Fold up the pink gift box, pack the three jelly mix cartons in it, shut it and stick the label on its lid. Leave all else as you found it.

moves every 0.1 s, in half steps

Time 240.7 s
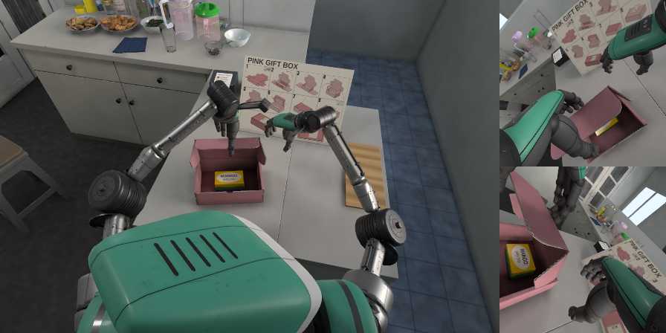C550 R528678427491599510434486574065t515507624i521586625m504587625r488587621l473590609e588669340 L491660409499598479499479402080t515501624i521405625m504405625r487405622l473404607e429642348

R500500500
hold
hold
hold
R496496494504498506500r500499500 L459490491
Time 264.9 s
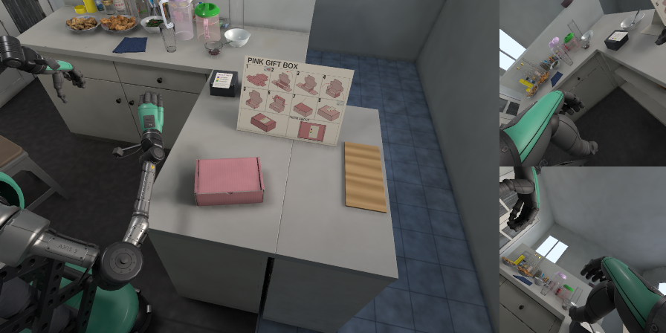C550 R419666454487542590494409542065t515507624i521587625m504587625r488587621l473590609e427671319 L357654462500600500471500404071t515496624i521410625m504411626r487411622l472408608e276649435

B509504496
B512506495
B516509494
B519510493
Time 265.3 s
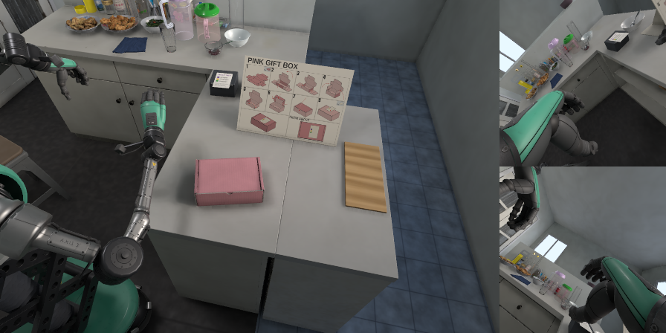C550 R420666459488542590495409542065t515507624i521587625m504587625r488587621l473590609e426671323 L358654468500600500469500405071t515496624i521410625m504411626r487411622l472408608e277649441

B523512491
B526513490
B529515488
B531517488
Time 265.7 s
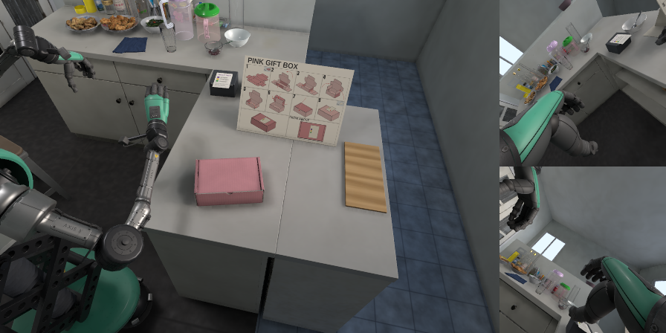C550 R423666468491542590496409542065t515507624i521587625m504587625r488587621l473590609e424671331 L361654478500600500467500406071t515496624i521410625m504411626r487411622l472408608e279649455

B534518487
B536519486
B538520485
B539520485
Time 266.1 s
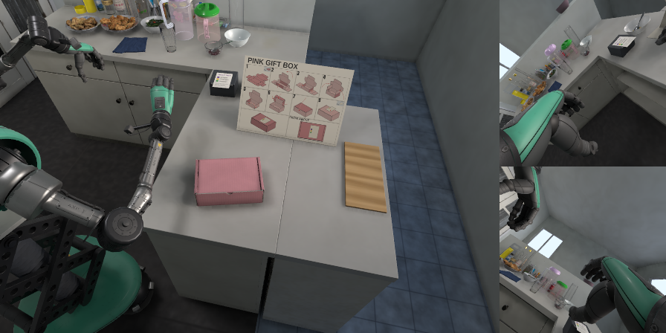C550 R426666480494542590498409542065t515507624i521587625m504587625r488587621l473590609e422671344 L364654493500600500463500407071t515496624i521410625m504411626r487411622l472408608e281649473

B540520484
B541521484
B542522484
B542522483
